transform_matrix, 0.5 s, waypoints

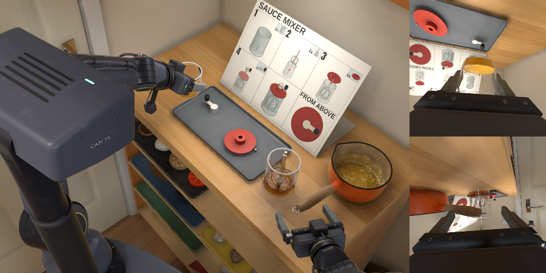R 438 -222 86, 68 63 -37, -68 74 0, 110. L 602 212 186, 76 -10 -64, 13 99 0, 76. Base. Camera -186 -328 1065, 55 34 -76, 53 -85 0
right matrix: -0.274 -0.677 0.683 0.438 -0.252 0.736 0.629 -0.222 -0.928 0.000 -0.372 0.086; gripper: 0.110
left matrix: -0.634 0.129 0.763 0.602 0.083 0.992 -0.099 0.212 -0.769 0.001 -0.639 0.186; gripper: 0.076
base: 0.000 0.000 0.000

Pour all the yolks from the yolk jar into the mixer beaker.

right matrix: -0.273 -0.678 0.683 0.438 -0.252 0.735 0.629 -0.222 -0.928 0.000 -0.372 0.087
left matrix: -0.630 0.216 0.745 0.558 0.139 0.976 -0.166 0.103 -0.764 -0.001 -0.646 0.185; gripper: 0.066
base: 0.000 0.000 -0.001
